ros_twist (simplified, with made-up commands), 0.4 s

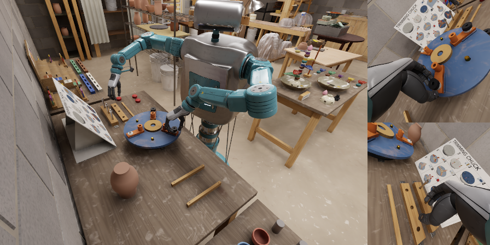R 400 -460 112, 0 0 -100, 92 39 0, 35, tips 15 22 124, 24 72 125, 6 71 126. L 393 28 120, -1 0 -100, -80 60 1, 26, tips 15 -23 124, 24 -67 125, 6 -60 125. Base. Camera 910 509 706, -61 -50 -61, -65 76 3

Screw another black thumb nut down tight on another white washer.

right_twist: {linear: {x: 0.000, y: 0.000, z: 0.000}, angular: {x: 0.00, y: 0.00, z: 0.00}}
right_gripper: {position: 0.035}
right_thumb: {thumb_x: 0.000, thumb_y: 0.000, thumb_z: 0.000}
right_index: {index_x: 0.000, index_y: 0.000, index_z: 0.000}
right_middle: {middle_x: 0.000, middle_y: 0.000, middle_z: 0.000}
left_twist: {linear: {x: -0.002, y: -0.003, z: 0.002}, angular: {x: -0.04, y: 0.01, z: -1.33}}
left_gripper: {position: 0.004}
left_thumb: {thumb_x: 0.004, thumb_y: -0.027, thumb_z: -0.006}
left_index: {index_x: -0.003, index_y: 0.019, index_z: -0.003}
left_middle: {middle_x: 0.000, middle_y: 0.017, middle_z: -0.002}
cmd_vel: {linear: {x: 0.000, y: 0.000}, angular: {z: 0.000}}
